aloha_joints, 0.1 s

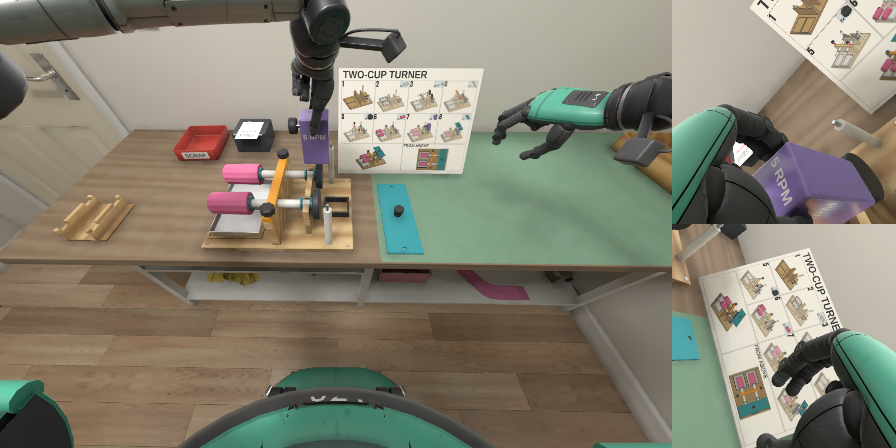R joints 80 91 -69 112 99 -40 -32, 521 -354 242, 41 -6 -91, 68 69 26, 41, tips 15 19 124, 24 75 126, 6 75 126, -10 40 66, -22 39 60. L joints 116 21 -101 88 70 -82 63, 580 42 262, 1 22 -98, -100 2 0, 44, tips 15 -16 124, 24 -76 125, 6 -76 125, -10 -42 56, -22 -41 51. Torso joints 267. Base. Head 0 46. Camera 123 -2 494, 62 0 -78, 0 -100 0
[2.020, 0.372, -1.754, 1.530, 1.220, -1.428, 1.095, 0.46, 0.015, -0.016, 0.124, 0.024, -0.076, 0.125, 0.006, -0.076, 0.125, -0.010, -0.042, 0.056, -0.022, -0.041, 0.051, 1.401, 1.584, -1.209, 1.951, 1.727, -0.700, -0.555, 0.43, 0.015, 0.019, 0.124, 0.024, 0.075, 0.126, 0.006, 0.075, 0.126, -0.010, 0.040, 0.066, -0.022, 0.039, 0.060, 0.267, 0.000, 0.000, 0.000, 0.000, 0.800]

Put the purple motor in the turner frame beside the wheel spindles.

[2.020, 0.373, -1.754, 1.528, 1.220, -1.427, 1.093, 0.31, 0.016, -0.040, 0.119, 0.023, -0.064, 0.123, 0.006, -0.064, 0.122, -0.010, -0.042, 0.056, -0.021, -0.040, 0.052, 1.401, 1.581, -1.209, 1.950, 1.723, -0.701, -0.552, 0.43, 0.015, 0.019, 0.124, 0.024, 0.074, 0.125, 0.006, 0.075, 0.126, -0.010, 0.040, 0.066, -0.021, 0.039, 0.060, 0.267, -0.009, -0.023, 0.002, 0.000, 0.799]
